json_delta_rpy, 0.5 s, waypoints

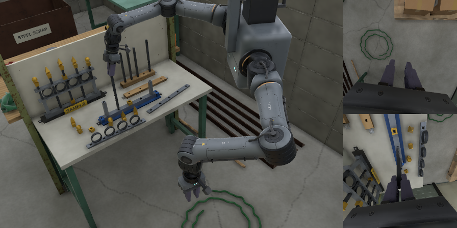R 690 -272 301, 21 14 -97, -54 84 0, 12. L 331 474 175, 0 0 -100, 92 38 0, 26. Base. Camera 411 1201 1260, -2 -75 -66, -100 7 -5

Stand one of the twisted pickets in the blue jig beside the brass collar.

{"right": {"position": {"x": -0.9, "y": -0.3, "z": -25.6}, "grip": 0.00}, "left": {"position": {"x": 0.2, "y": 0.1, "z": 0.0}, "rotation": {"roll": 0.1, "pitch": 0.0, "yaw": 0.0}}}
